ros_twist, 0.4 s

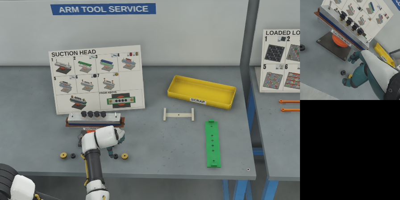R 449 -418 63, 0 0 -100, 100 -1 0, 61, tips 15 9 124, 24 85 125, 6 85 125, -10 41 63, -22 39 56. Base. Camera -596 -681 1379, 71 6 -70, 4 -100 -5

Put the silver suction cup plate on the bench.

twist: {linear: {x: 0.087, y: 0.106, z: 0.203}, angular: {x: 0.00, y: 0.00, z: 0.00}}
gripper: {position: 0.062}
thumb: {thumb_x: 0.000, thumb_y: 0.000, thumb_z: 0.000}
index: {index_x: 0.000, index_y: 0.000, index_z: 0.000}
middle: {middle_x: 0.000, middle_y: 0.000, middle_z: 0.000}
ring: {ring_x: 0.000, ring_y: -0.003, ring_z: 0.003}
little: {little_x: 0.000, little_y: 0.000, little_z: 0.000}
cmd_vel: {linear: {x: 0.000, y: 0.000}, angular: {z: 0.000}}
